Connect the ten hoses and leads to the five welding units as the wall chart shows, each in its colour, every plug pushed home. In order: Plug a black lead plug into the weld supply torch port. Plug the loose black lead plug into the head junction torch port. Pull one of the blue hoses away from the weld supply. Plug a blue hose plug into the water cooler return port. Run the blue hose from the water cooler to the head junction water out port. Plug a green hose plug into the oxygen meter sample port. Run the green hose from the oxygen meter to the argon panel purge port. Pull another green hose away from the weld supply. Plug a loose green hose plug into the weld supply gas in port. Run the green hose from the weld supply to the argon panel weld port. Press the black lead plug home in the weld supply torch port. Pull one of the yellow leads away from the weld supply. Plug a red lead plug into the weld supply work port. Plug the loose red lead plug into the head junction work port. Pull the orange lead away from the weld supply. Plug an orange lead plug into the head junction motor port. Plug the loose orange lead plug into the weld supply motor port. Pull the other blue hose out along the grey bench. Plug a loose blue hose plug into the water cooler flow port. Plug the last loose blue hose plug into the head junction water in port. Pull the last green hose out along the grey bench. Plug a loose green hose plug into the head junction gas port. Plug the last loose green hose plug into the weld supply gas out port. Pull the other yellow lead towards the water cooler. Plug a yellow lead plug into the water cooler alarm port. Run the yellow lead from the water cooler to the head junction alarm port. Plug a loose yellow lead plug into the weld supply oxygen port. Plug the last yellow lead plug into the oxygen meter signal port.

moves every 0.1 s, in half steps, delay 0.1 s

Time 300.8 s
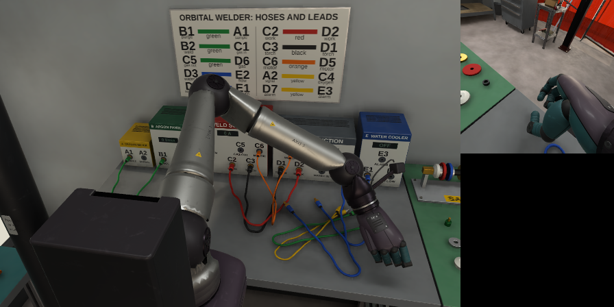C532 R589671399541591506514500401011t518528607i517566608m507543574r490540566l478540559e485586444

hold
hold
R496500499500498500500t500501500i500498500
R482510510500488500500t500502499i500498499
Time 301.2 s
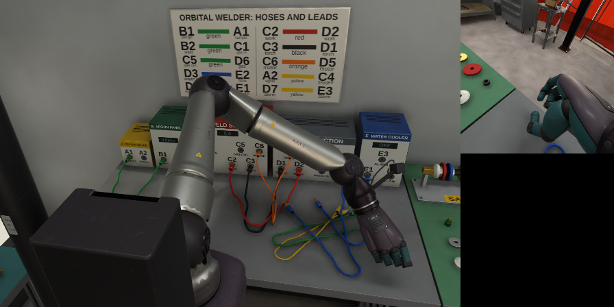C532 R589671399541591506514500401011t518528607i517566608m507543574r490540566l478540559e485586444

R464518526499476502500t500506498i501494498m500500498r500500498l501500499
R449522563499452504500t500502499i500498499m499500500r500500499l501500500
R444518600499430504500t500505498i501494498m500500498r500501498l500500499
R446510630498408506500t500499500i500499500m500500501r500500501l500500501
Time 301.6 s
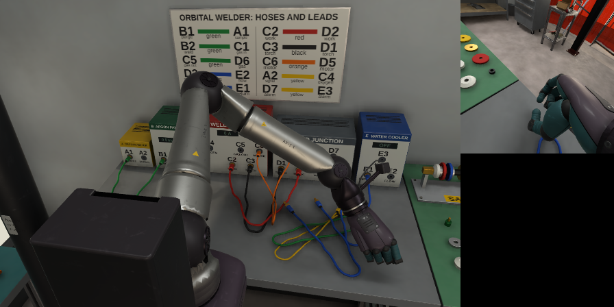C532 R584674406538592512531500405005t518532605i518562607m506543573r490540565l479540559e481584444

R450504646496394507500t501503499i501495499m500500499r500500499l500500499
R454500654494384506500t500498502i499503502m500500502r500500501l500499501
R456498658494378506500r500500501
R457498661492376504500
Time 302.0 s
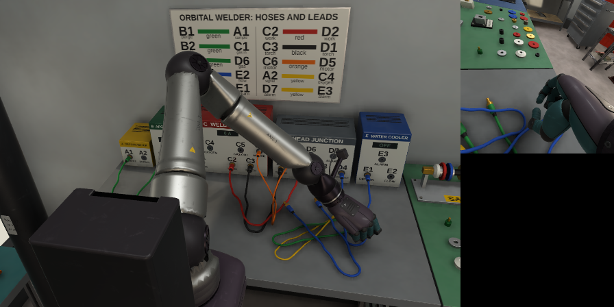C532 R575675429522594527578500437003t518533605i518560607m506543574r490540565l478539559e475570437

R459498662493380503500i500501500
R456506655496392499500
R454518640497406501500
R457532601498432499500
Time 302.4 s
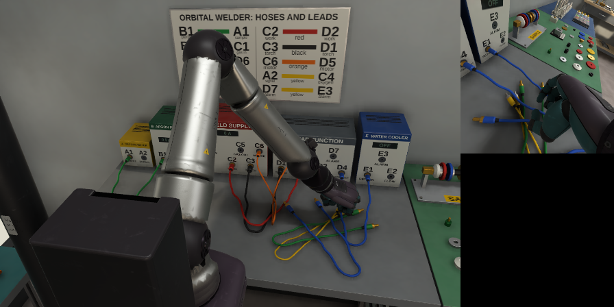C532 R567677454501595530600500496006t518532606i518562608m506543574r490540566l478539560e487557426

R467538562500456500500
R479532529
hold
hold
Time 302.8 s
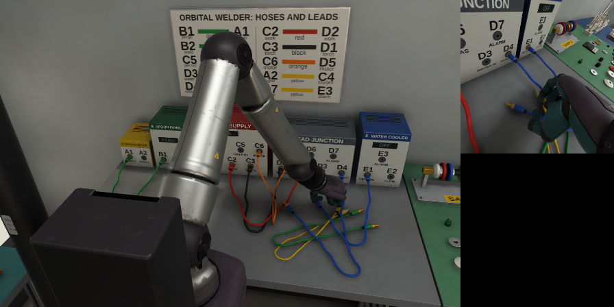C532 R562682465494596529598500521006t518532606i518562608m506543574r490540566l478539560e496558424

hold
hold
R498514506e495516516
R497528512e496530528
R496544517e496542538
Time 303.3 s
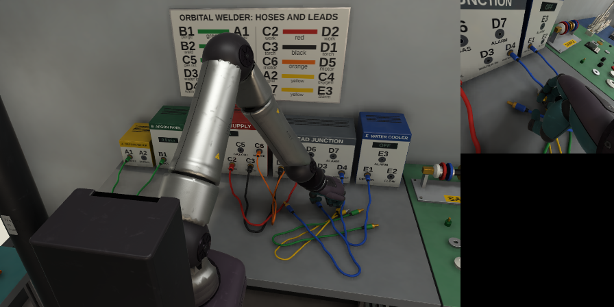C532 R561683466494595529598500521006t518532606i518562608m506543574r490540566l478539560e496559424

R496550517
R498550511
R498544506
R499530502
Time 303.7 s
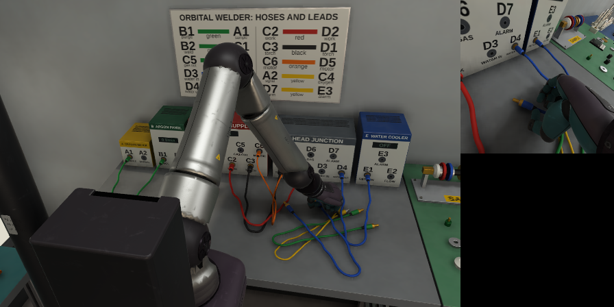C532 R561690468493596529598500521006t518532606i518562608m506543574r490540566l478539560e496566430

hold
hold
Rt500505500i501495500
hold
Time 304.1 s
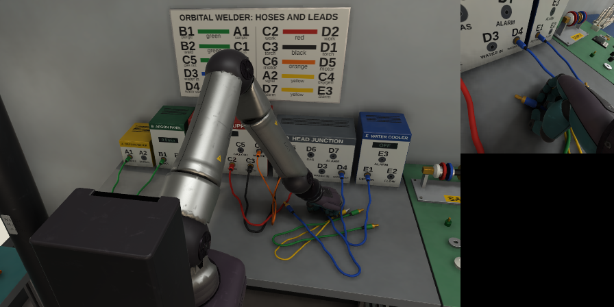C532 R561694469494595529598500521006t518532606i518562608m506543574r490540566l478539560e497569432

Ri500495500
Ri500495500
Rt500497500i500499500
Rt500500499i501497499m500500499r500500499l501501499
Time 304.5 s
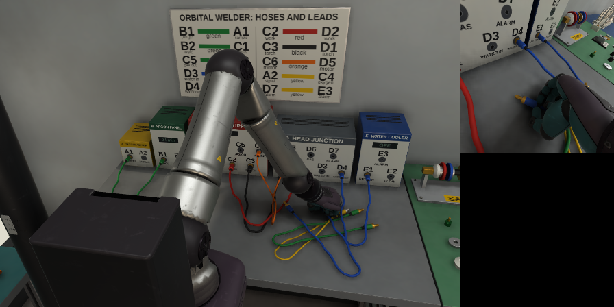C532 R561694469494595529598500521000t518536606i518557608m506543574r490540566l478539560e496569432

R499500497t500504498i501495498m500500497r500500497l501500497
R499494497l501500497
R499486497m500500497r500500497l501500497
R501470498t500502499i500498499m500500497r500500497l501500497
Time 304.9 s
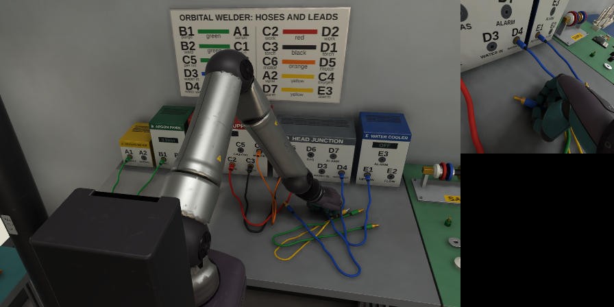C532 R561694469494596529598500521000t518535606i519555608m507543572r490540564l479539557e496569432

R501458498m500500497l500501498
R499464497m500500497r500501498
hold
R498490499
